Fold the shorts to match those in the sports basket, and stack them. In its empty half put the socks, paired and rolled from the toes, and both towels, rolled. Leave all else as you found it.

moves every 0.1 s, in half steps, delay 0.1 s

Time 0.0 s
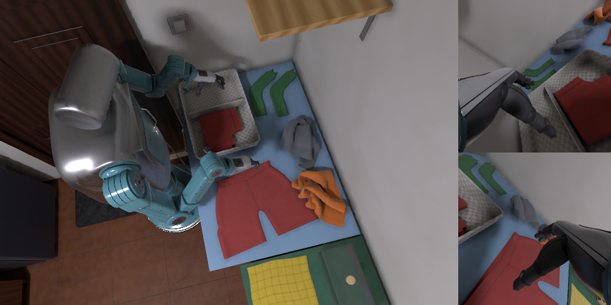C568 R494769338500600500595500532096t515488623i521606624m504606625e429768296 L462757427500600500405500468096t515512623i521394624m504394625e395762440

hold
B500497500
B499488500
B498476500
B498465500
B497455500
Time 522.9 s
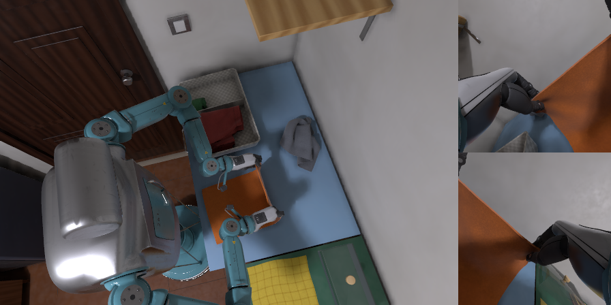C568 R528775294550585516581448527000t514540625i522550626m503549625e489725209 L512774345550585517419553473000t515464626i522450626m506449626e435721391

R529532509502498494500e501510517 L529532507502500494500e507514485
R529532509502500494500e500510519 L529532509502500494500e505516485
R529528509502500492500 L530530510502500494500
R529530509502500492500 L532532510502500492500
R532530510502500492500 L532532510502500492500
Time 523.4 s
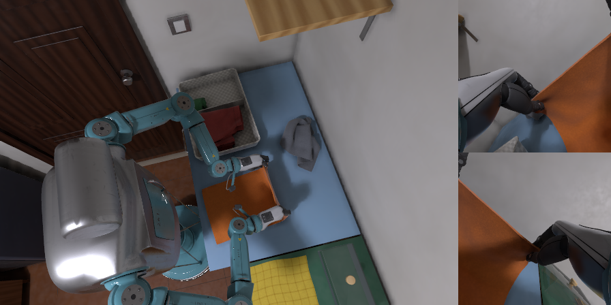C568 R536783296555582518578443526000t514540625i522550626m503549625e489728213 L520782347554582519422557474000t515464626i522450626m506449626e437724387

R535530509502500492500 L536530512501500492500
R534528511505500491500 L536530514501500490500
R532528510505500491500 L534530513503500490500
R527532509502500492500 L529532509503500490500e510518468
R519532506503500490500 L521534507503500490500
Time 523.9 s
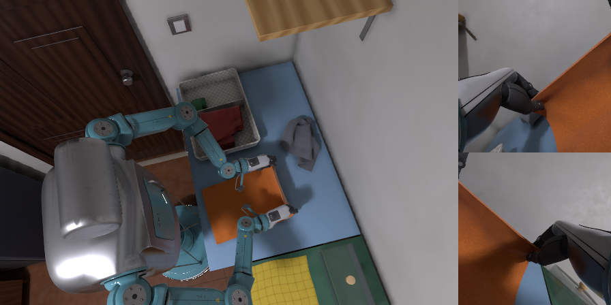C568 R546792300561577520573436524000t514540625i522550626m503549625e486735222 L530791351561577521428564475000t515464626i522450626m506449626e440731379

R510534503504500489500e489518528 L511538504503500490500
R501538498504500487500 L500542500504500487500
R490540497505500483500 L490544497505500483500
R479538493505500485500 L481542494505500485500
R473530491504500489500 L475532492504500487500
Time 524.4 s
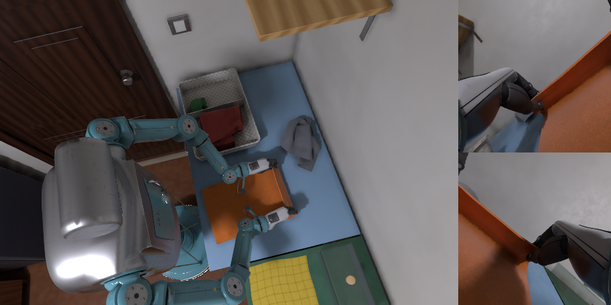C568 R546801300569569523565427522000t514540625i522550626m503549625e482740227 L530800351569569523435573478000t515464626i522450626m506449626e439738371

R475520492502500492500 L475520492
R477514493502500494500 L477514493502500494500
R487508496 L487506496
L494502498
R500500500
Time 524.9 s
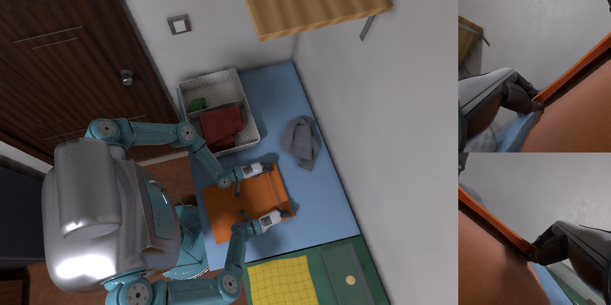C568 R541805298573564524561423520000t514540625i522550626m503549625e478745229 L525804349573564524439577479000t515464626i522450626m506449626e436743367

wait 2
R503498499
R502496501t503520491i498487494m501496496
R502496501t502504497i499503500m501506499
R502496501t501493499i499507499m501512500
R504496501t501491500i499512500m500512501
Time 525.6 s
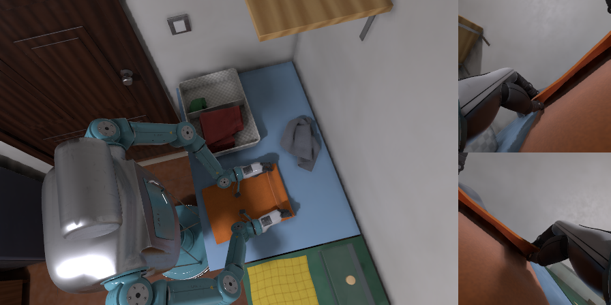C568 R541804298573564524561423520000t514540624i522551626m504551625e478745228 L525804349573564524439577479000t515464626i522450626m506449626e436743367

R504496501t502490501i500512499m500511501
Rt501494500i500508500m500504500
Rt500499500i500502500m500501500
Ri500499500m500498500
Ri500498500
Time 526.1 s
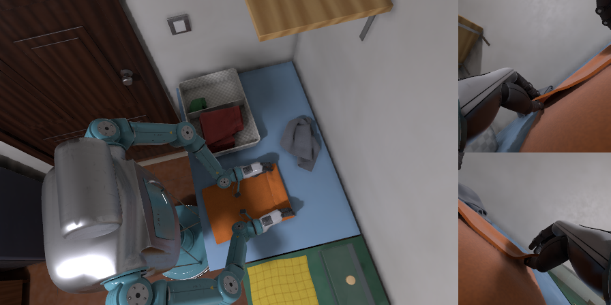C568 R542803298573564524561423520017t515531624i521563625m504563625e478744228 L525804349573564524439577479000t515464626i522450626m506449626e436743367

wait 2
R500500494
R502500488
R504498480499500502500
R507498477
R507498477499500502500
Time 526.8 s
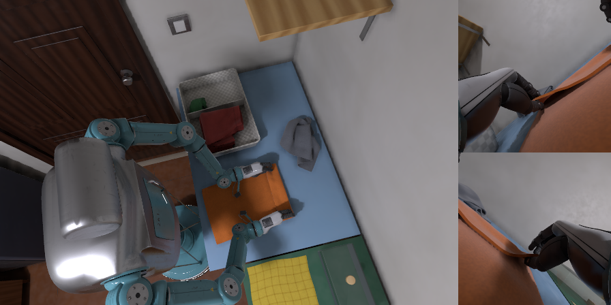C568 R543803295572565524562424521016t515531624i521562625m504562625e479744225 L525804349573564524439577479000t515464626i522450626m506449626e436743367

R505500477499500504500
R505498477
R507498477499500502500e507488483
R506500483
R504500487
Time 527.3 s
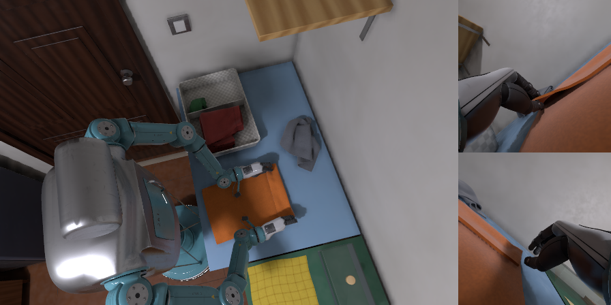C568 R544803289571566524563425521016t515531624i521562625m504562625e481741220 L525804349573564524439577479000t515464626i522450626m506449626e436743367

hold
hold
hold
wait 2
L502500501t503470487i496519491m499510494
L502498501t502480492i498510495m499503496
